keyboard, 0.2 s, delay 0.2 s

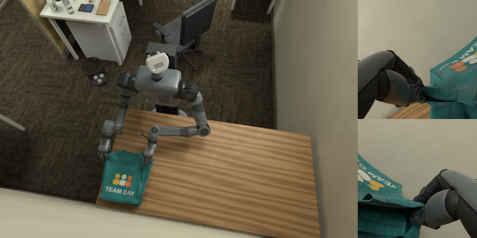R -500 1431 358, -10 80 -59, -13 -60 -79, 0, tips 16 39 125, 24 57 127, 6 53 125, -13 47 121. L -219 1421 325, -11 80 -58, 15 60 79, 0, tips 16 -40 125, 24 -55 126, 6 -52 127, -13 -48 121. Base. Camera 1557, 0 91 41, 100 0 0

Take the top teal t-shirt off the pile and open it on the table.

R> r2 s2 L> r1 s1
